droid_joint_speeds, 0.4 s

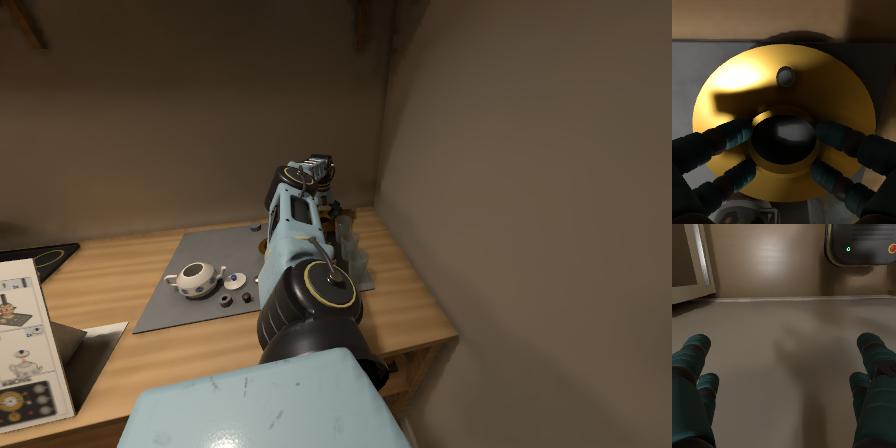R joints 25 128 -16 103 -54 94 91, 330 -477 1085, 0 0 -100, 0 100 0, 112, tips 19 -66 131, 19 66 131, -19 66 131, -19 -66 131. L joints 60 98 -87 35 -65 78 -64, 168 794 840, 0 0 -100, 100 1 0, 41, tips 19 28 113, 19 -29 114, -19 -29 114, -19 29 114. Torso joints 620. Base. Head 78 36. Camera 69 87 1336, 17 79 -59, 98 -21 0

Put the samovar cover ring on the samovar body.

[0.00, 0.00, 0.00, 0.00, 0.00, 0.00, 0.00, 0.00, 0.000, 0.000, 0.000, 0.000, 0.000, 0.000, 0.000, 0.000, 0.000, 0.000, 0.000, 0.000, 0.00, 0.02, 0.05, 0.02, -0.04, 0.03, 0.01, 0.76, 0.000, 0.000, 0.000, 0.000, 0.005, 0.000, 0.000, 0.005, -0.002, 0.000, -0.005, 0.000, 0.000, 0.000, 0.000, 0.000, 0.00, 0.00]
